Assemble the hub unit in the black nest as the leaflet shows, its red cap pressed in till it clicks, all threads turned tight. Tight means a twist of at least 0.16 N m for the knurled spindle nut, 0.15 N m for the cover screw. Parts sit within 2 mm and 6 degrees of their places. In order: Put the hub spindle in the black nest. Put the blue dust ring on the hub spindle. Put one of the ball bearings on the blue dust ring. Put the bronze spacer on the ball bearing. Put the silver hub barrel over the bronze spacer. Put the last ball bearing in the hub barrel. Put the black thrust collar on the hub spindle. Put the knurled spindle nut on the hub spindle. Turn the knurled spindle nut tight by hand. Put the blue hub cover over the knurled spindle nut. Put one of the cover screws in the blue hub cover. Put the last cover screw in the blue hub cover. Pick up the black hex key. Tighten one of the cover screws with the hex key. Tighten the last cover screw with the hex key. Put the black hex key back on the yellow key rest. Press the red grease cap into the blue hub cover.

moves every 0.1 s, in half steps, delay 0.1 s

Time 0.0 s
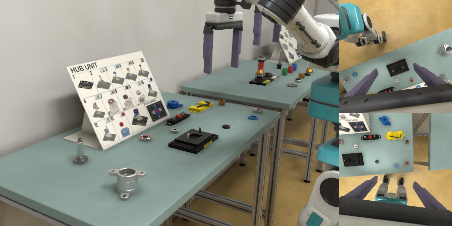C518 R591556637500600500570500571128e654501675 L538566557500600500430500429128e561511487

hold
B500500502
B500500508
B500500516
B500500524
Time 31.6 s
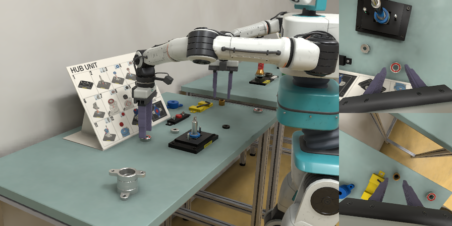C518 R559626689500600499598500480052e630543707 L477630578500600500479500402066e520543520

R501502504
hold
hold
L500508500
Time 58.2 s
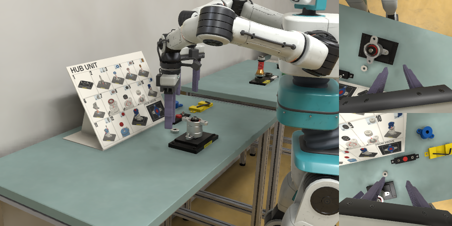C518 R512600616500600500579500561076e566522671 L499615565500600499488500401055e523527500

R477520619e533516551 L511532608500490500500
R478526616500502500500e527524546 L512540602502490500500
R480534616e524526540 L511548596502492502500
R478542613e521530533 L507546578502494502500
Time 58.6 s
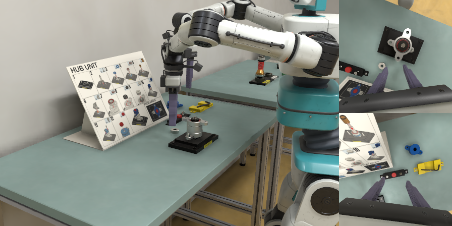C518 R508605643500600499580500560076e572527682 L502623588501600499495499400055e521533523

R479550610e513532524 L504536550
R480558604 L501522524
R480564596 L500508508
R485562576
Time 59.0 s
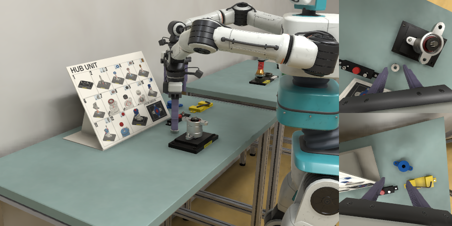C518 R504617667500600499580500560076e574536686 L503630598500600500497500400055e522537530

R490548551
R495528525502502502500
R498510509
L500500500
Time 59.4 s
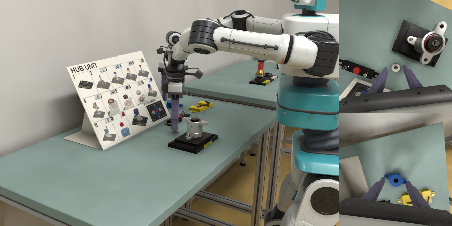C518 R502626676500600500580500560076e574540686 L503630598500600500497500400055e522537530

R500500500500500500500
hold
hold
L502510498
L502518498500498500500
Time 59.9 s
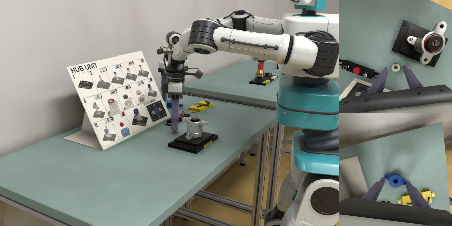C518 R502626676500600500580500560076e574540686 L503631598500600500497500400055e522538530

L502522498
L502520500
L500512500
hold
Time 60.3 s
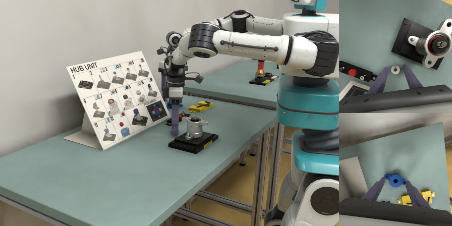C518 R502626676500600500580500560076e574540686 L503635598500600500498500400055e522540530

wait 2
L502500500500500500460
L500500500500500500460
L500500500500500500460
L500500500500500500460
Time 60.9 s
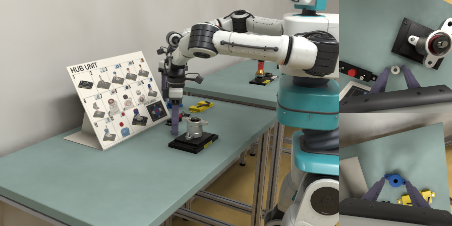C518 R502626676500600500580500560076e574540686 L503635598500600500498500400032e522540530

L500500500500500500469
hold
L500490500500498500500
L502472498500492500500
L506442491500472500500e502456481
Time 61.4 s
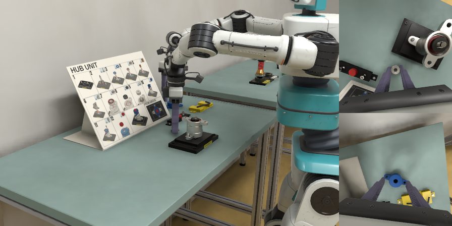C518 R502626676500600500580500560076e574540686 L503632598500600500500500400031e522538529

L514412479500446500500e504434471
L525402462500428500500e509422453
L538406446500420498500e514422438
L549426429500416498500e518428427
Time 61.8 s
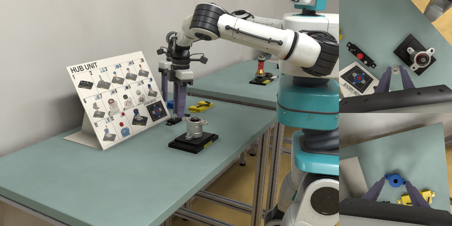C518 R502626676500600500580500560076e574540686 L509612590499600501548501413031e524522519

L558454415500416498500e522440418
L554484424499434496500e519462431
L537508450499460496500
L519516474498480498500
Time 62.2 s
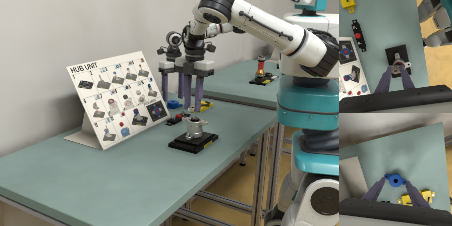C518 R502626676500600500580500560076e574540686 L519607575500600501584501445031e527513504

hold
L502502498
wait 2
L500502500
L500504502
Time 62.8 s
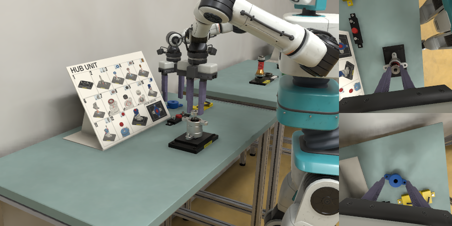C518 R502626676500600500580500560076e574540686 L520608573500600500585500448031e527513504

L500508502
L498510500
L498510500
L500510500
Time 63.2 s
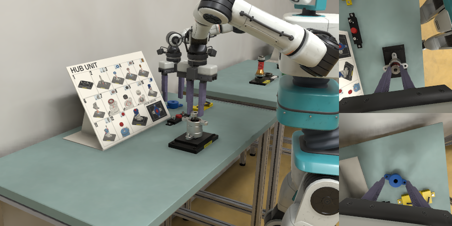C518 R502626676500600500580500560076e574540686 L520610573500600500585500448031e527514505

hold
hold
L500506500
hold
L500506500500508500500
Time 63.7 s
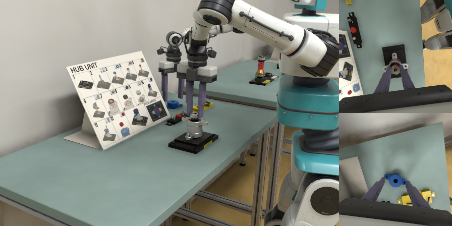C518 R502626676500600500580500560076e574540686 L520610573500600500585500448031e527514505

L500506500500546500500
L500506500500588500500e493518493
L500506500500608500500
L500506500500612500500e493522493
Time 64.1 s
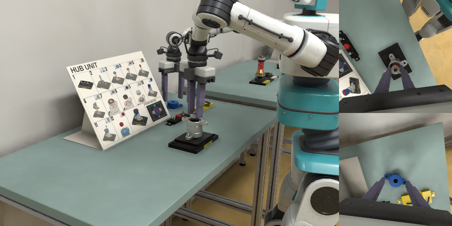C518 R502626676500600500580500560076e574540686 L520611573500600500545500411031e525517503

L500506500500612500500
L500506500500612500500
L500506502500612500500e494520499
L500506502500610500500
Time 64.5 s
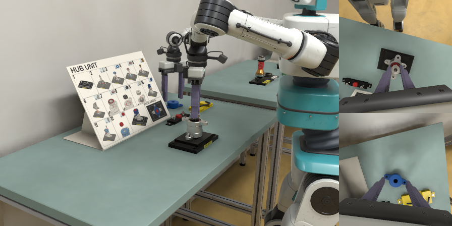C518 R502626676500600500580500560076e574540686 L520611573500600500464500407031e524521502

L500506502500610500500e495516497
L500506500500612500500
L500506500500612500500
L500506502500612500500e496516499
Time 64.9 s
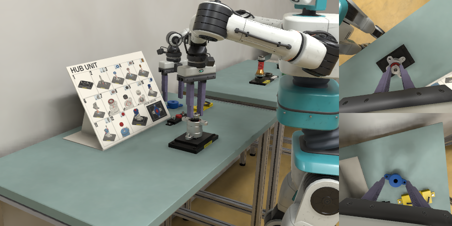C518 R502626676500600500580500560076e574540686 L520611573500600500406500465031e523525500

L502506502500612500500
L502506502500612500500
L502506500500612500500e498512498
L502506500500612500500
